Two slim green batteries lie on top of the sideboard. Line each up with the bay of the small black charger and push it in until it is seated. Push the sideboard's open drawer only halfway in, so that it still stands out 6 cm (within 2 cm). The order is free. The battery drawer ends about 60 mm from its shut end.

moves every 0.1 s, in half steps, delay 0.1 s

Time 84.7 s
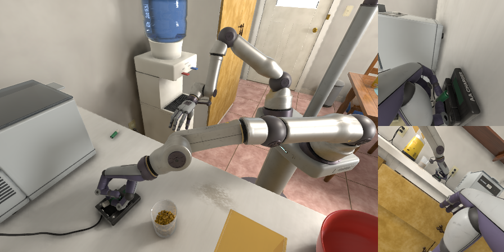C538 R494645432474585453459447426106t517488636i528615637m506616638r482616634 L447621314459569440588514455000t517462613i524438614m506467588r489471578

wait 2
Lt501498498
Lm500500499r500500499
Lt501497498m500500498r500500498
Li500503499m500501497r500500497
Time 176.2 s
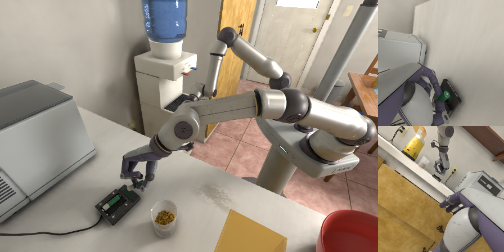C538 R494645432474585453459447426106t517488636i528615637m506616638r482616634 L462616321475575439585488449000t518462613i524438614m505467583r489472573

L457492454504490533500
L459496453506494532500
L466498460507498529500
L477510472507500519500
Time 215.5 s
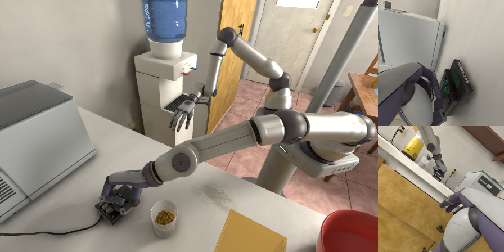C538 R495645432474585453459447426106t517488636i528615637m506616638r482616634 L452621310459573444588515456000t517457613i523445612m505466589r489471579

hold
hold
hold
Li500500501
L499500503501502497500
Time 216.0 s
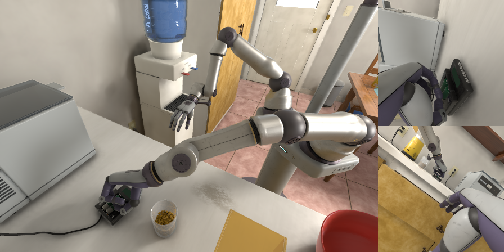C538 R494645432474585453459447426106t517488636i528615637m506616638r482616634 L452621310460573444588515456000t517457613i523445612m505466589r489471579

L502494510501506497500t501498499i500501501
L502486516499508498500
L500480513i500501500
L501482508500504500500
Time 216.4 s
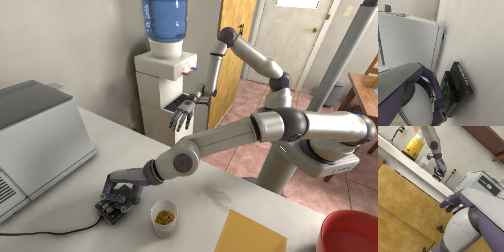C538 R494645432474585453459447426106t517488636i528615637m506616638r482616634 L452620312458573445587514453000t517457613i523445613m506466589r489471579

hold
L501498502
hold
hold
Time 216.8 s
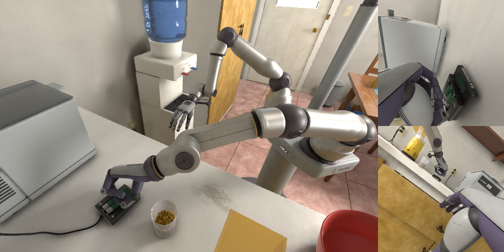C538 R494645432474585453459447426106t517488636i528615637m506616638r482616634 L452618313457572446586514451000t517457613i523445613m506466589r489471579

hold
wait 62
L512506515502504495500
L522512530507506489500
L523508532507506491500
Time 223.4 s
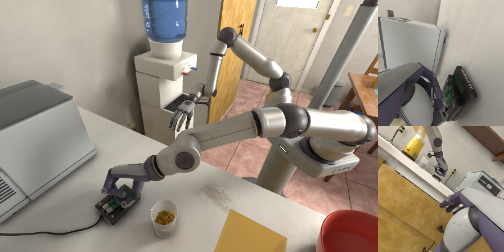C538 R495645432474585453459447426106t517488636i528615637m505616638r482616634 L454619315458574447586513450000t517457613i523445613m506466589r489471579

L521510526505504492500
L516510513504502494500
L507514506
L503518501501500497500
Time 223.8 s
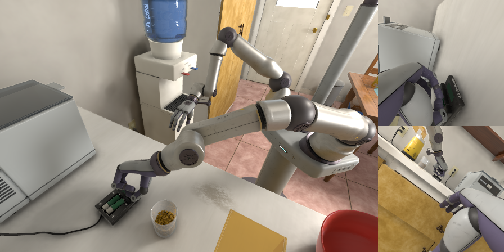C538 R494645432474585453459447426106t517488636i528615637m506616638r482616634 L458621320461578451585510448000t517457613i523445613m505466589r489471579

L501524502
L497520499
L495514498
L490512495498498501500t501495498i500503499
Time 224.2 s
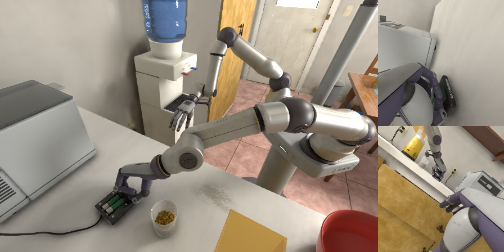C538 R495645432474585453459447426106t517488636i528615637m505616638r482616634 L458625320461579452585510449000t517457612i523446612m506466589r489471579

L482510492497498503500t501489494i499508495
L479510491497496503500t503483489i499513490m500501496r500500497
L479510491497496503500t503482488i499513489m500501495r500501495
L479510491498496505500t503483489i499513490m500501495
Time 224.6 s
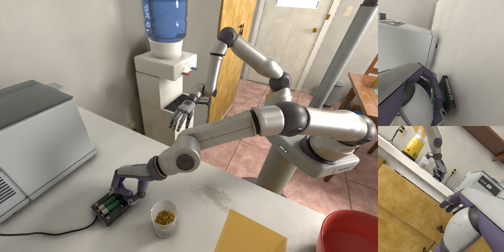C538 R495645432474585453459447426106t517488636i528615637m505616638r482616634 L454625318461577449586511450000t517456612i523448611m506467587r489471577

L481510490498496505500m500501495r500500495
L484508491495498504500m500501495r500500496
L487506494497498503500
L490496497499498503500t504483489m500500497
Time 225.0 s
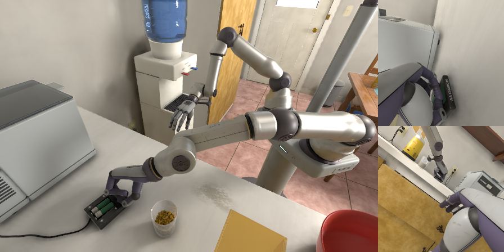C538 R495645432474585453459447426106t517488636i528615637m506616638r482616634 L450625317459574447587513452000t516456611i523448611m506468581r489472571

L495486498498498501500
L497472499497498503500t504484490i499511491
L500468500i499512490
L500478500t505483489i499512489
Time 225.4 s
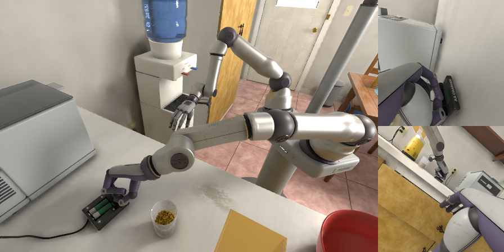C538 R494645432474585453459447426106t517488636i528615637m505616638r482616634 L450621316459573445587514453000t515455612i523448612m506468579r489472571

hold
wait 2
Lt505485489
Lt504489492i499508492m500501497r500501497
Lt504493495i500505495
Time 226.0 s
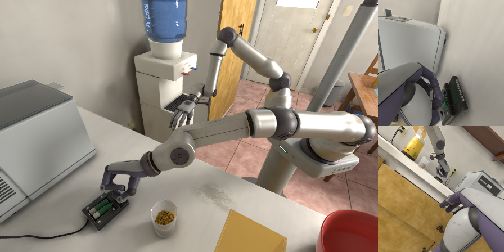C538 R494645432474585453459447426106t517488636i528615637m506616638r482616634 L450619316459573445587514453000t514453611i523448611m506468579r489472571

Lt503498498i500501499m500501497r500501497
Lt502502500i500497501m500501497r500501497
Lt501503501i500496502m500500501r500500501
Lm500498505r500498504
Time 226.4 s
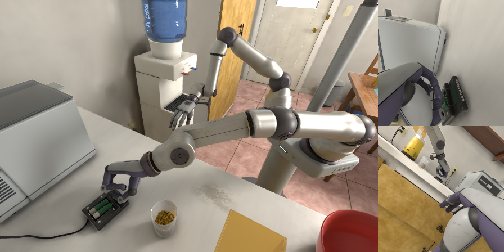C538 R494645432474585453459447426106t517488636i528615637m505616638r482616634 L450619316459573445587514453000t515456612i523445612m506470575r489473567

Lm500498509r500498507
Lt501496497i500503497m500498509r500499508
Lt502489493i499510492
Lt503484489i499514488m500500501r500500501
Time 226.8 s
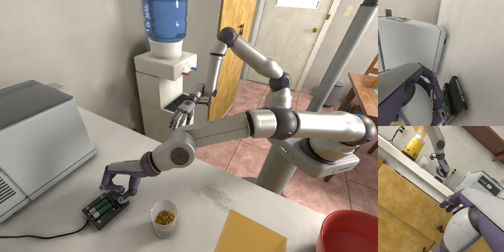C538 R494645432474585453459447426106t517488636i528615637m506616638r482616634 L450619316459573445587514453000t516455611i523446611m505467585r489472576

Lt503488492i499510492m500501495r500500495
Lt503492495i500506495
Lt502497498i500502498m500501495r500500495
Lt502501501i500498501m500501495r500501497
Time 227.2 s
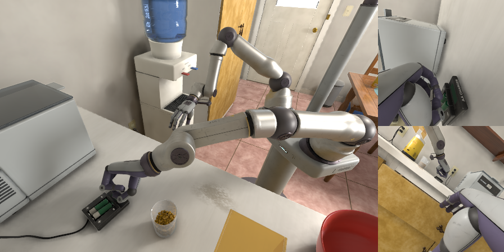C538 R494645432474585453459447426106t517488636i528615637m506616638r482616634 L450619316459573445587514453000t514454610i523447610m505468580r489472571

Lt501505502i500495502r500501497
Lt501504502i500496502m500499500r500500501
Lm500499506r500499504
Lt501496498i500504498m500498509r500499507
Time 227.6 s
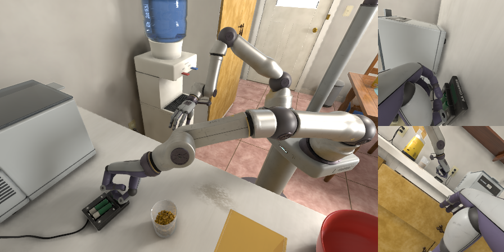C538 R494645432474585453459447426106t517488636i528615637m505616638r482616634 L450619316459573445587514453000t515458612i524442612m505468579r489472571

Lt502488493i499511493m500499507
Lt501500501i500498502m500496516r500497515
Lt500500502i500497503
Lr500498510
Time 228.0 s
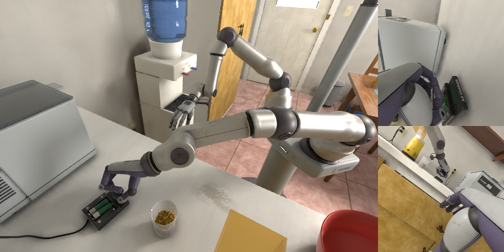C538 R494645432474585453459447426106t517488636i528615637m505616638r482616634 L450619316459573445587514453000t516456612i524443613m506465595r489470585

Lt500499501
Lt500502499i500499499m500500499r500501498
Lm500501496r500501495
Lt501501499i500500499m500502495r500501495
Lt501495498i499504498m500502495r500501495
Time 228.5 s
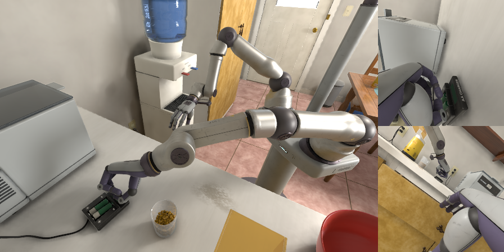C538 R494645432474585453459447426106t517488636i528615637m505616638r482616634 L450619316459573445587514453000t516458612i524442613m505465594r489470584

Lt502488494i499510493m500501495r500501495
Lt503484490i499514489m500502495r500501495
Lt502488492i499510492m500501495r500501495
Lt502492495i499506495m500501495r500501495
Lt502497497i500502498m500501495r500501495
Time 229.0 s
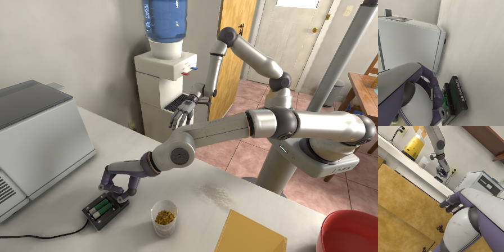C538 R494645432474585453459447426106t517488636i528615637m506616638r482616634 L450619316459573445587514453000t516454611i523446611m505467588r489472578

Lt501501499i500499500r500500495
L506492504501502497500t501505505i500495508r500500499
L515480511502504493500t501518519i501479522m500499506r500499507
L528462517501504491500t500508503i501490501m500497510r500498510
